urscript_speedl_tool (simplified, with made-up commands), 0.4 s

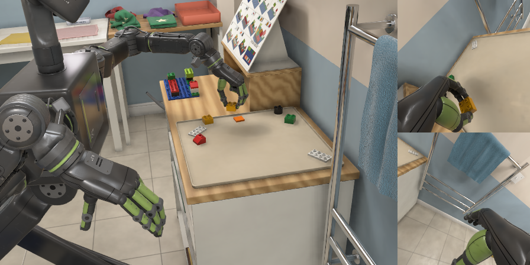R -152 436 535, 0 100 0, 100 0 0, 96, tips 15 -12 123, 21 106 124, 4 106 125, -13 107 122, -28 104 102. L 74 594 1317, 0 100 0, -94 0 34, 25, tips 15 -26 124, 23 -67 125, 5 -66 125, -10 -41 57, -21 -40 52. Base. Camera 679, -3 47 88, 100 6 0

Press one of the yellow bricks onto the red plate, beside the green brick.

right: speedl(in_tool([0.000, -0.001, 0.000, 0.00, 0.00, 0.00]), a=5)
right: rq_move(0)
right: set_thumb([0.000, 0.000, 0.000])
right: set_index([0.000, 0.000, 0.000])
right: set_middle([0.000, 0.000, 0.000])
right: set_ring([0.000, 0.000, 0.000])
right: set_little([0.000, 0.000, 0.000])
left: speedl(in_tool([-0.138, 0.169, -0.023, 0.01, 0.01, -0.23]), a=5)
left: rq_move(227)
left: set_thumb([-0.002, 0.000, 0.001])
left: set_index([0.000, 0.000, 0.000])
left: set_middle([0.000, 0.000, 0.000])
left: set_ring([-0.001, -0.002, -0.003])
left: set_little([-0.001, -0.002, -0.003])
set_base([0.000, 0.000, 0.000])
